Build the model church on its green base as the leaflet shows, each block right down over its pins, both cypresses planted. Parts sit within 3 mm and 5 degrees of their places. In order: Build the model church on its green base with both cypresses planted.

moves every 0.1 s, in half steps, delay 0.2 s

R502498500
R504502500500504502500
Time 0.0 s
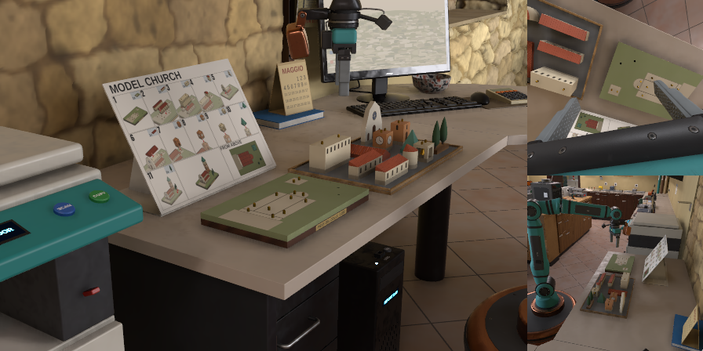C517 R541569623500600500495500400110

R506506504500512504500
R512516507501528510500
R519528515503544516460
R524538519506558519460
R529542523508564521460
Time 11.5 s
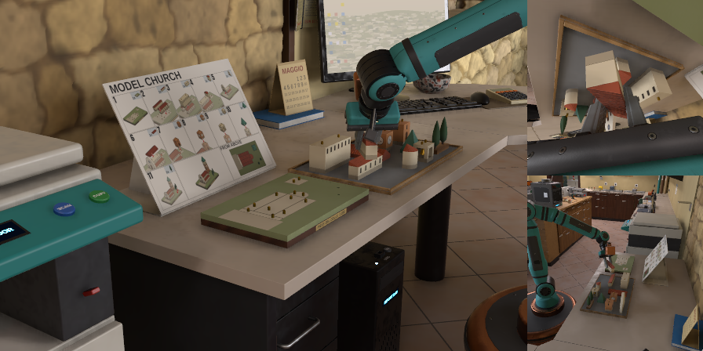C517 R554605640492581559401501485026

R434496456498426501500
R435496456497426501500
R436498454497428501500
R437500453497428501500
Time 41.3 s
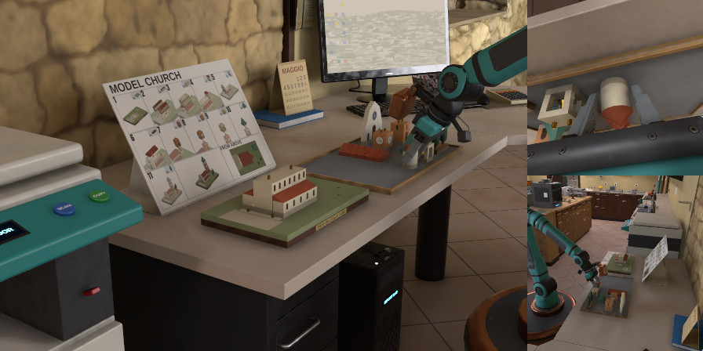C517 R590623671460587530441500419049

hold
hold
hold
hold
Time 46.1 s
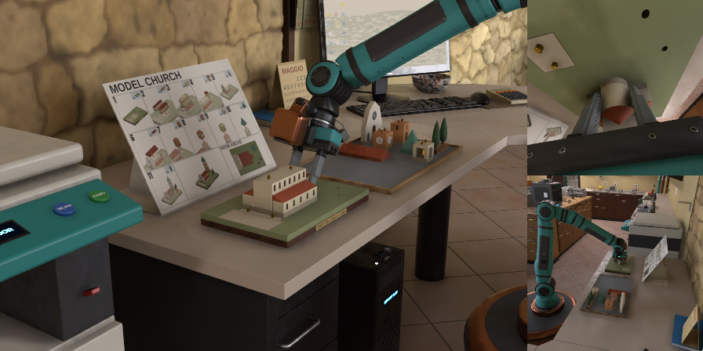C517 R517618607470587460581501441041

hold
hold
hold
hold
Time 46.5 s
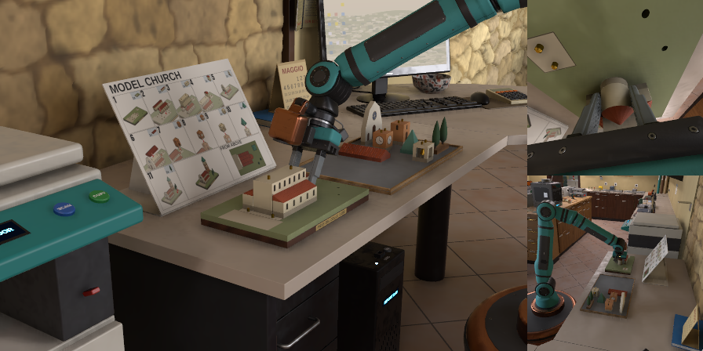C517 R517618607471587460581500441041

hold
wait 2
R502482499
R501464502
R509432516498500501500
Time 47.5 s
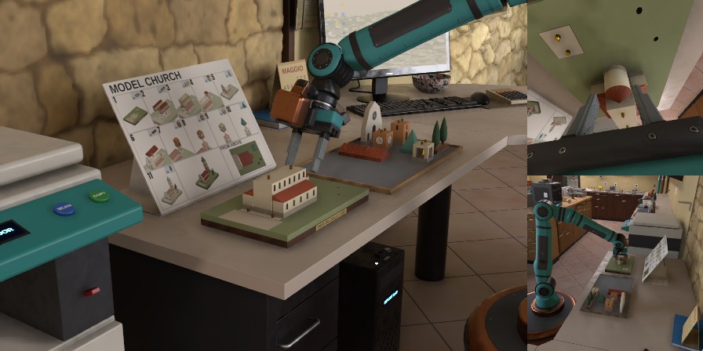C517 R520605613470586460581501441051

R556458615495500504477
R557474619494500502500
R559482621494500502500
R559486621494500502500
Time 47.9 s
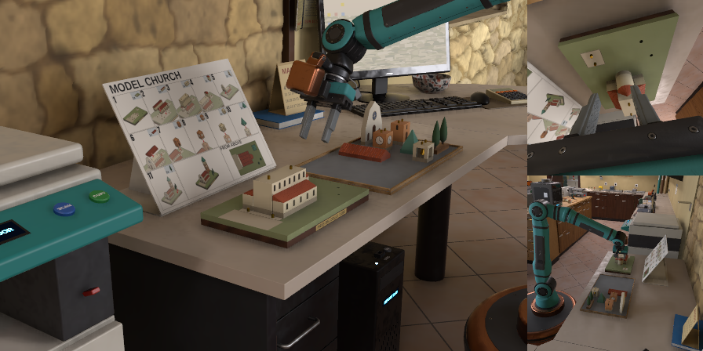C517 R528597629468584457581501441035

R559488621495500504500
R561490622495500504500
R559490623495500504500
R560490623495500504500
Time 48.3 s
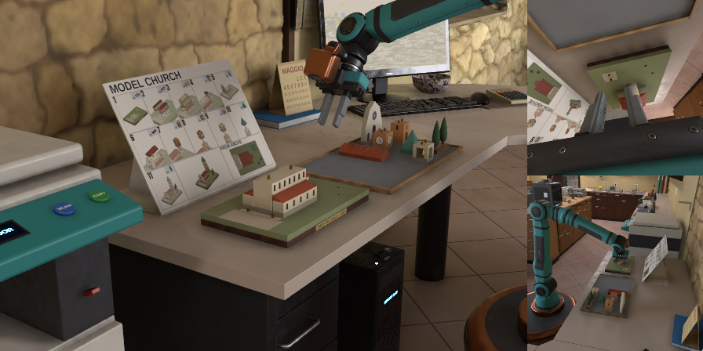C517 R539594653466582453581501441028

R558490622494500502500
R559490622494500502500
R560490620494500502500
R560492623495500504500
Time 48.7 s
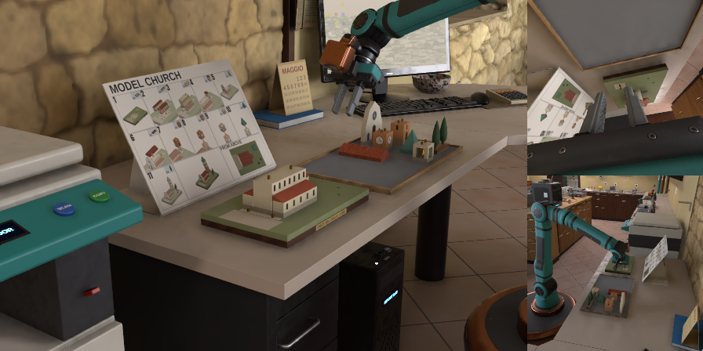C517 R549593675464579450581500441028

R559492621496500504500
R559494621496500504500
R560494621494500502500
R561496622494500503500
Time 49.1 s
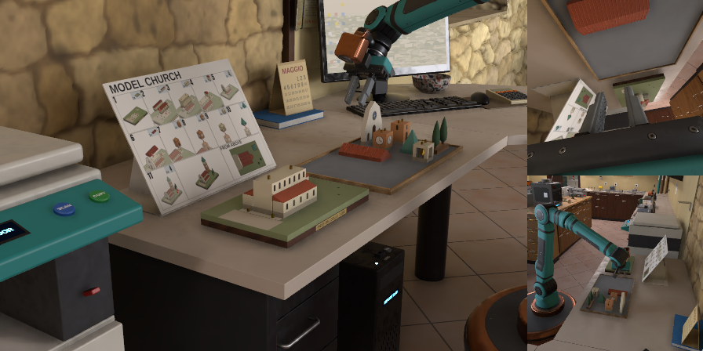C517 R559591696461576448581501441028

R560496624496500504500
R559498622496500504500
R559500619496500504500
R553506609494500503500
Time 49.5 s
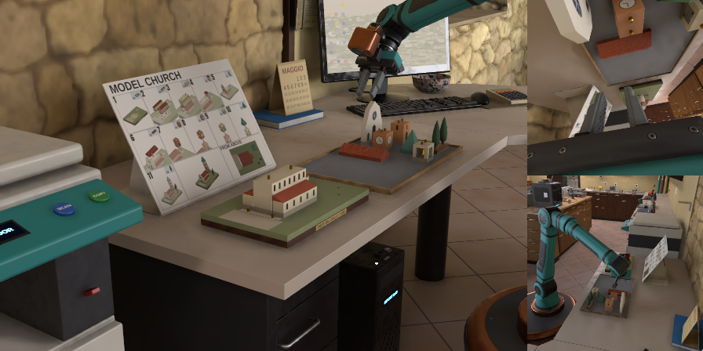C517 R569590718459573445581500441028

R545510591
R532514562497500503500
R520514536
R512510516
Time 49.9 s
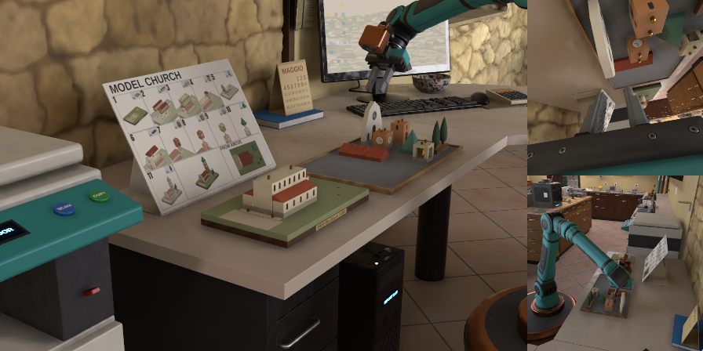C517 R577592734458571443581500441028

R504504504
hold
hold
R501498499
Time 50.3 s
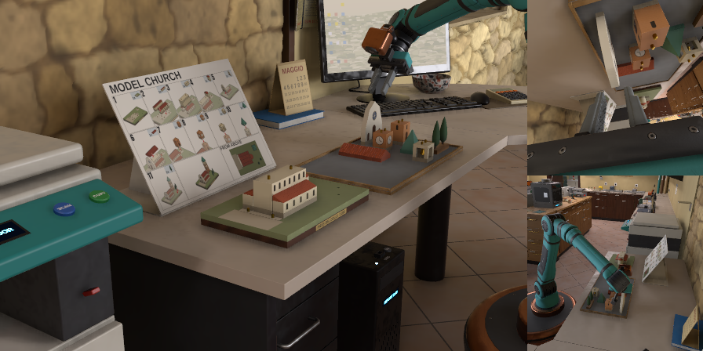C517 R579594737458570443581500441028

R501498499
R496504493
R491514484
R483530472
R479544465
R480554467
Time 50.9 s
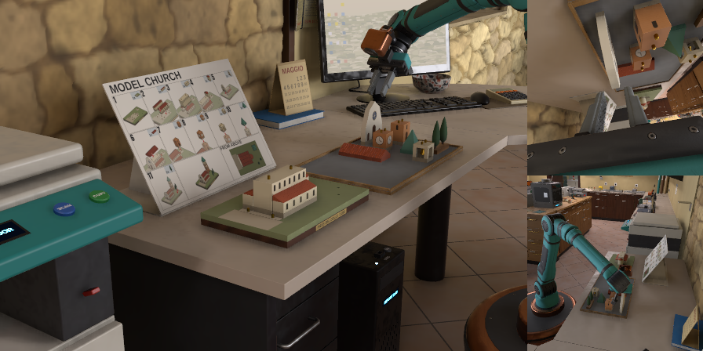C517 R578595736458571443581500441028

R484556474
R491546484
R495532491
hold
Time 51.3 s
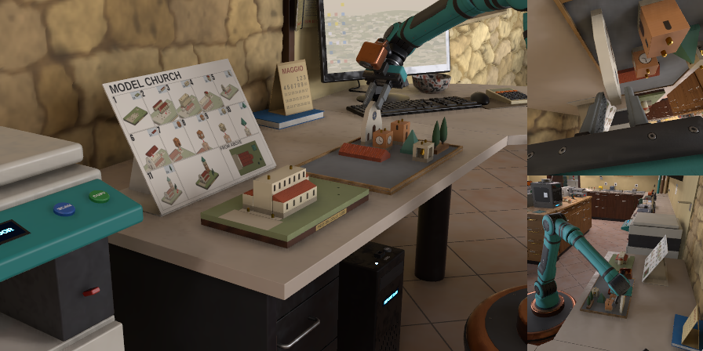C517 R574605731458571443581500441028

R501504499501500499500
hold
R503498497500500500493
hold
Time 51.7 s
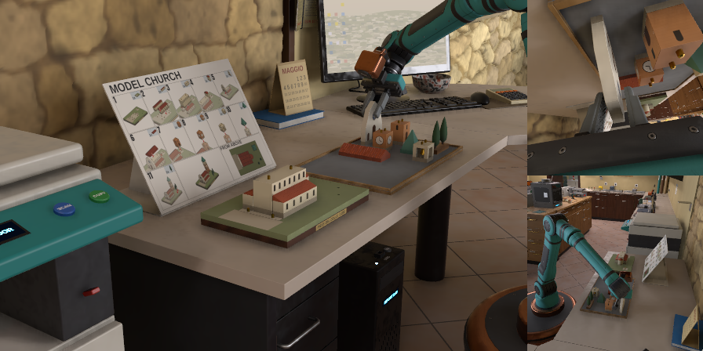C517 R573608730458571443581500441028

hold
R501496499
R501496499500500500479
hold
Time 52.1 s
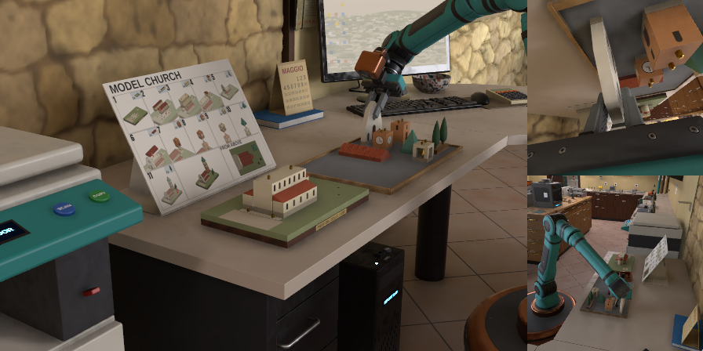C517 R574609730458571443581500441021

hold
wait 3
R500482497
R498466491500502500500
R486444470501508499500
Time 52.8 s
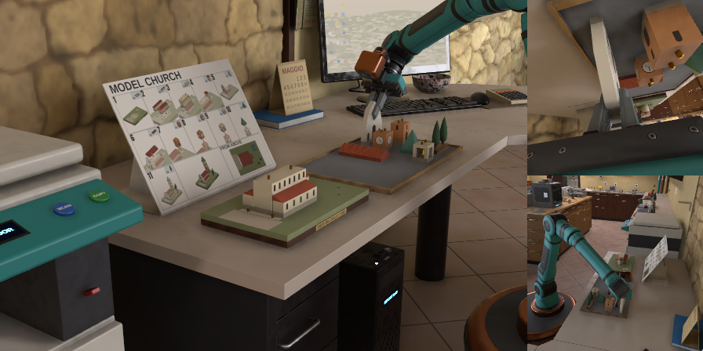C517 R573608730458571443581500441013

R471432445503516497500
R457432419504522499500
R451442405504528499500
R448454398503530500500
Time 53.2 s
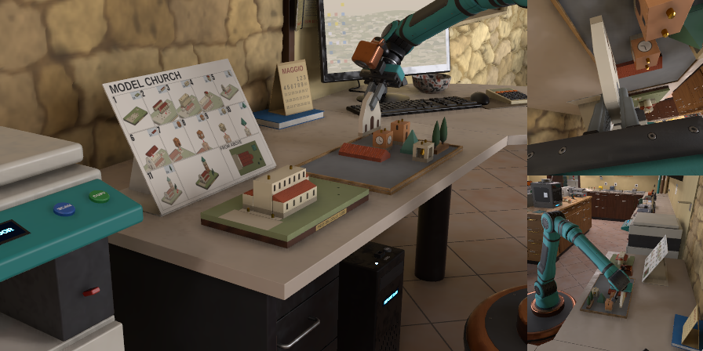C517 R570600725456572446577499436013

R445460396501532498500
R444468394501532498500
R442472392502532497500
R442474391503532499500
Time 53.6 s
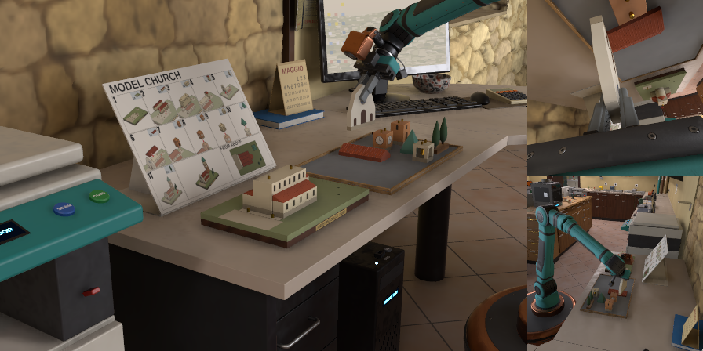C517 R561592707448573456564500424013

R443476391503532499500
R444478392503532499500
R445480391501532498500
R443482391500532500500
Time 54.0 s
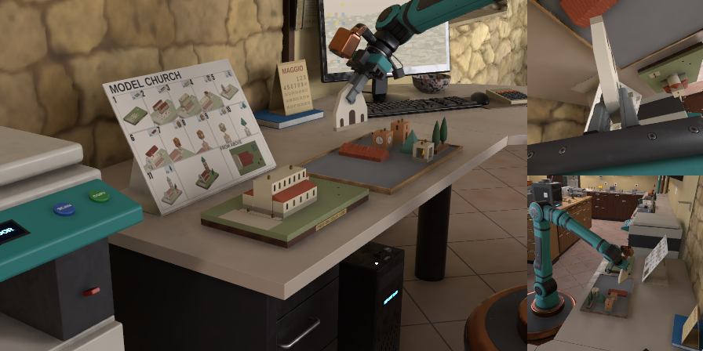C517 R549588686441575469546500411013

R445484392500534500500
R445486390502534501500
R444484390502532500500
R443484390502532502500
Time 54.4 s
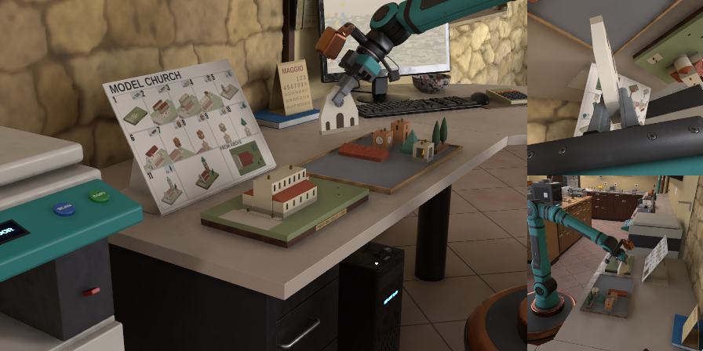C517 R539586668437576482528500404013

R444486391500532502500
R443488391500532502500
R444488390500532502500
R444488391500530502500
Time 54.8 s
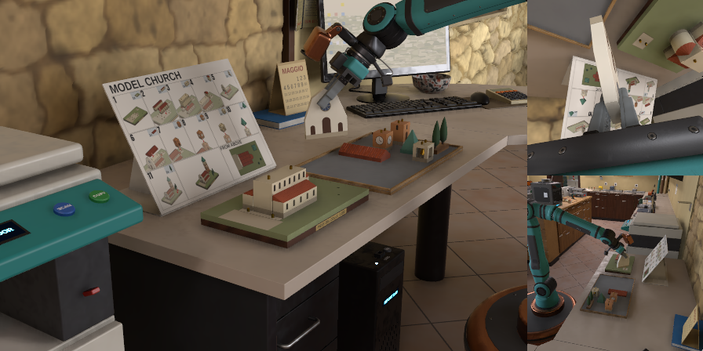C517 R529584649435576495508500400013

R447488395500530502500
R451488401500528502500
R453490406501528504500
R455490411499526504500
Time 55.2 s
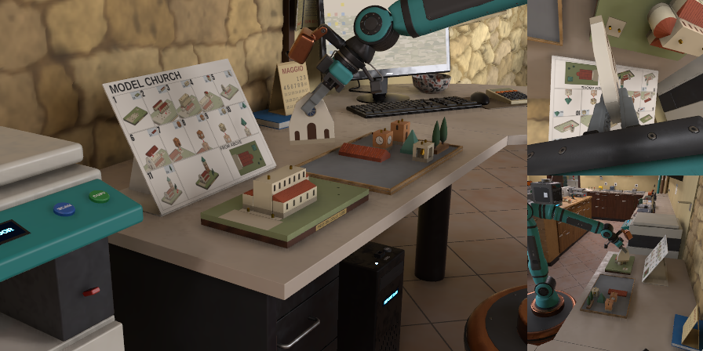C517 R519582631435575507490501401013

R455492412499526504500
R455492411499526502500
R454492408501528504500
R451492401501528504500
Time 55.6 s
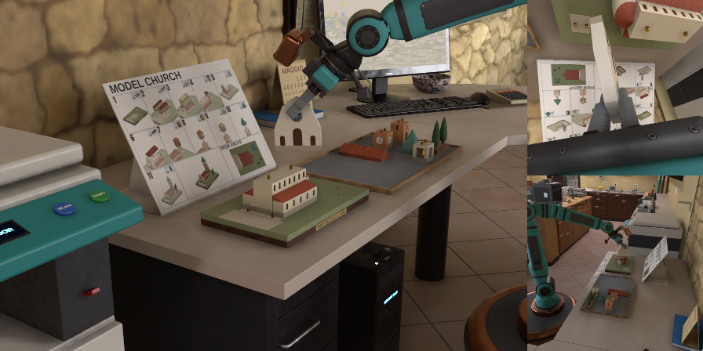C517 R511581615435574518474500403013

R449494396500530504500
R446494393500532504500
R447498394500532504500
R451502401503530505500
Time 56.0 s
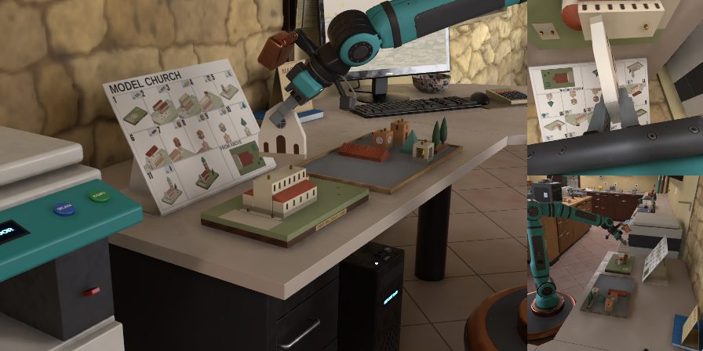C517 R502580598438573530457500410013

R457510413503526505500
R470528437501518504500
R482550463500512503500
R493570485
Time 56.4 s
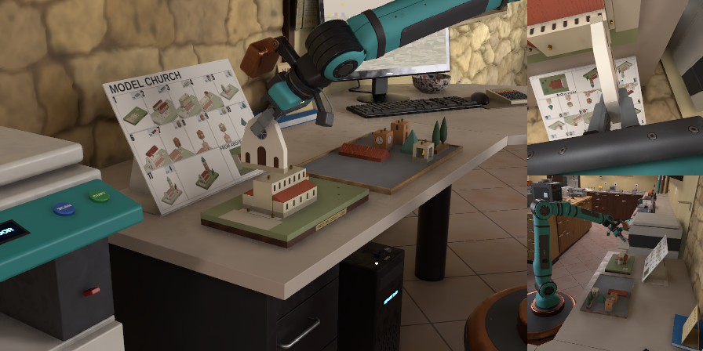C517 R494583582442571541443500418013

R499580496
R503568500
R503548500
hold
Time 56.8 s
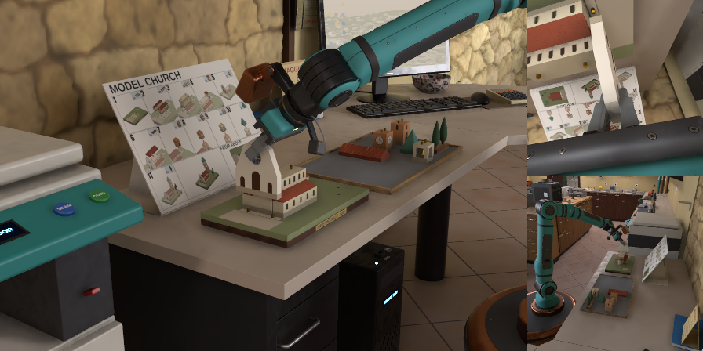C517 R493595580443570542441500419013

R501508501
hold
hold
hold
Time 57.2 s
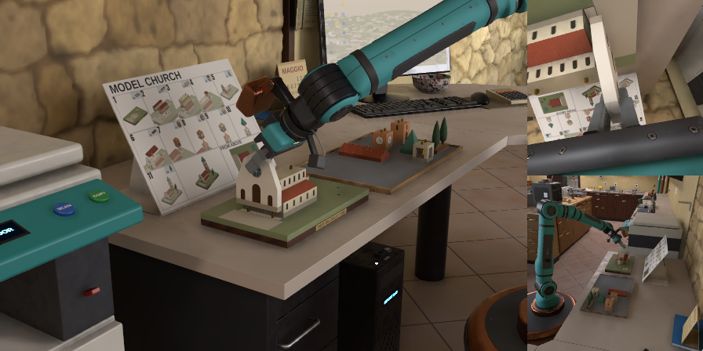C517 R493599580443570542441500419013

hold
hold
hold
R503496503
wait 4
R503500503
R504504504
R505508506
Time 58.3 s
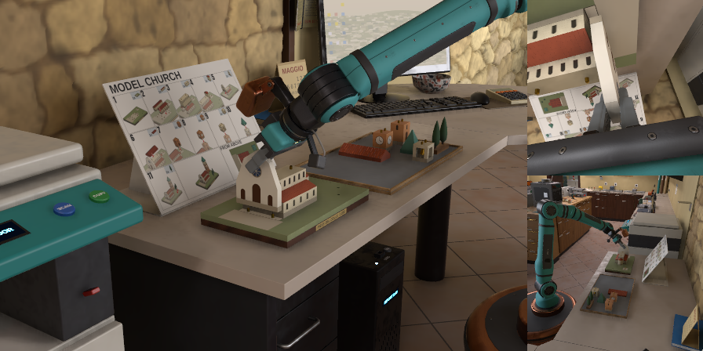C517 R493599580443570542441500419013

R507510505
R507510505
R503508503
R501508501
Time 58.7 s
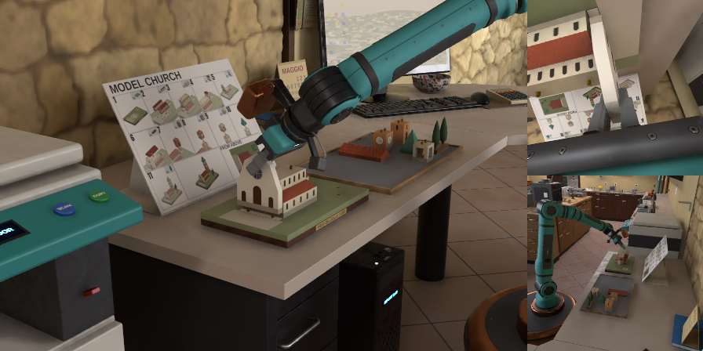C517 R493601581443570542441500419013

R501508501
R503510500
R503508500
hold
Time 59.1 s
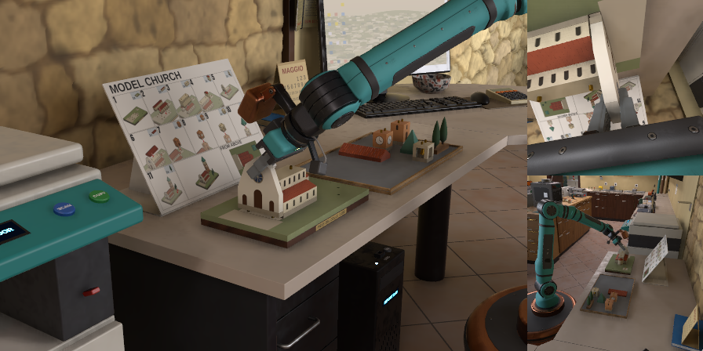C517 R494603581443570542441500419013

hold
R501498501500500500510
hold
R501496501
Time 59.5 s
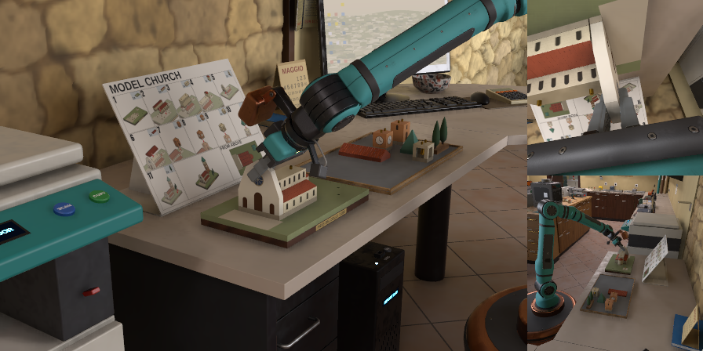C517 R494603581443570542441500419013

hold
hold
hold
hold
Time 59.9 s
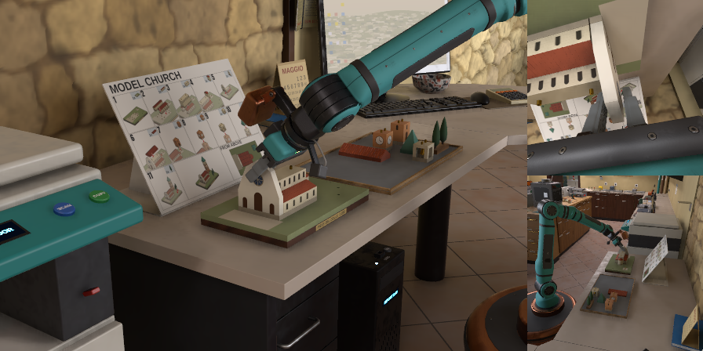C517 R494603581443570542441500419023

hold
R501482501
R501462501
R501430501
R504410504
R515414519
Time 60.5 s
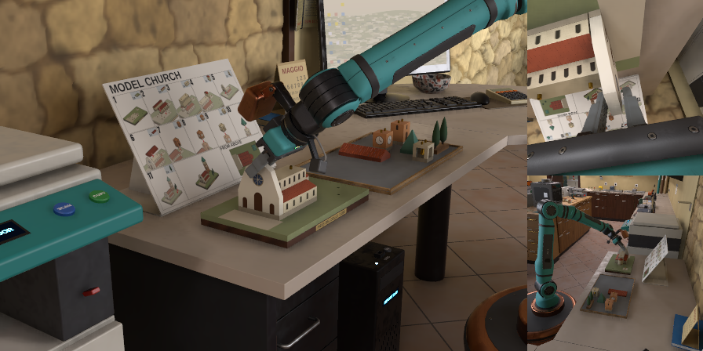C517 R494598581443570542441500419023

R526434541499500499500
R546464571
R564486596497500497540
R575502613499500496540
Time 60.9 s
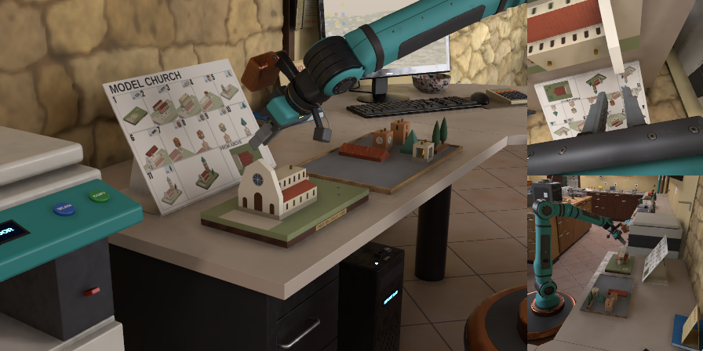C517 R497586587443571542441500419023

R578510618497500494540
R576516617497500494520
R577520616
R577522616497502497500
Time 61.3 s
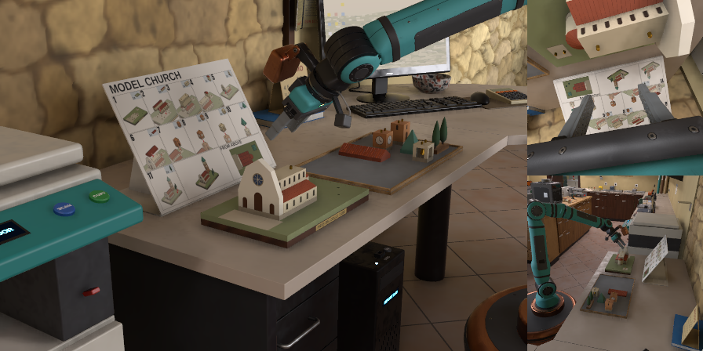C517 R508587604445573540441500419068

R578524615497502497500
R577526616496502496500
R576528615497500494500
R576528615
